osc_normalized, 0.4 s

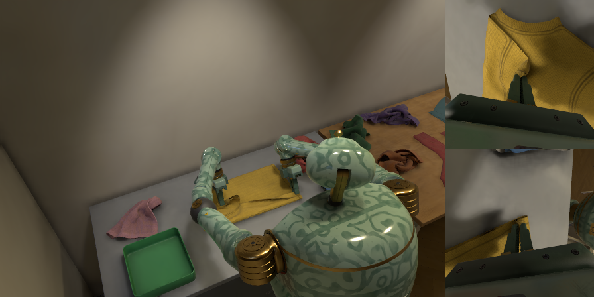R 493 -159 28, -53 0 -85, -85 -1 53, 5. L 573 159 35, -37 -1 -93, 93 1 -37, 3. Base. Camera -352 481 1152, 72 -27 -64, -39 -92 -6

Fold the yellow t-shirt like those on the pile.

[0.000, 0.000, 0.000, 0.000, 0.000, 0.000, 0.88, -0.051, -0.009, 0.106, 0.000, 0.000, 0.000, 0.95, 0.000, 0.000, 0.000]
